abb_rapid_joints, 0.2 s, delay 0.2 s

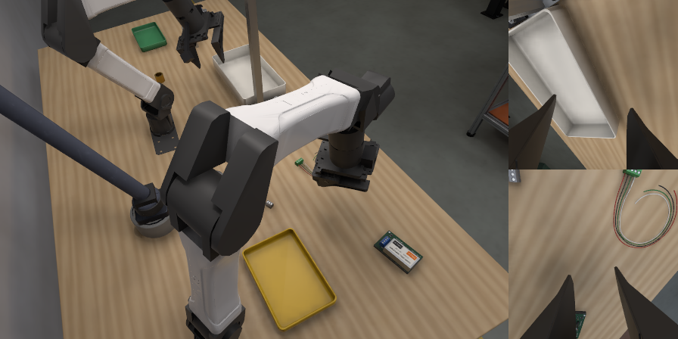R joints 27 12 96 60 90 70, 363 -97 951, 18 9 -98, 66 72 19, 44. L joints -31 -31 127 62 84 31, 243 364 978, 37 10 -92, -82 50 -28, 75. Camera 128 -466 1497, 15 62 -77, 94 -33 -8
T_ROB_R: MoveAbsJ [27.4,12.0,96.4,59.8,90.2,70.3], vmax, fine, tool0;
T_ROB_R: g_MoveTo 44.0;
T_ROB_L: MoveAbsJ [-31.4,-30.7,126.8,62.1,83.9,31.0], vmax, fine, tool0;
T_ROB_L: g_MoveTo 75.0;

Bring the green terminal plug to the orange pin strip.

T_ROB_R: MoveAbsJ [38.1,25.7,83.4,65.1,90.5,106.6], vmax, fine, tool0;
